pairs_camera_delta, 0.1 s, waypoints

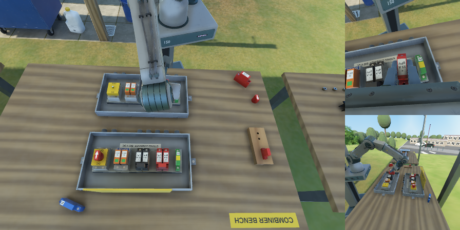R -27 -113 624, 5 -31 95, 99 13 -1, 17. Base. Camera 606, 5 -45 -89

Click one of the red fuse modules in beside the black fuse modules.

position x=-15 y=+4 z=+31 rotation rx=+0.4 ry=-3.4 rz=-6.5 grip=-17 | base forward=-1 left=+0 turn_left=+0.0
